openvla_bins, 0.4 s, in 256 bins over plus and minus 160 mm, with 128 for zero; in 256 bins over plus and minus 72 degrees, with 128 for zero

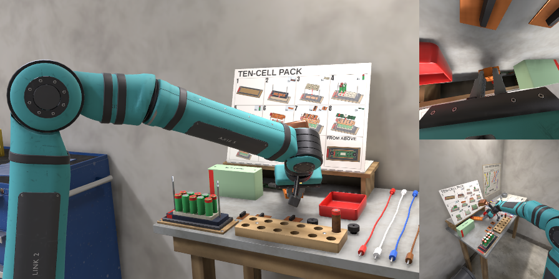R 229 142 1157, 9 53 85, -100 5 8, 17. Base. Camera 412, -7 -98 -19

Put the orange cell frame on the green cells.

128 127 113 128 128 128 23 128 128 128
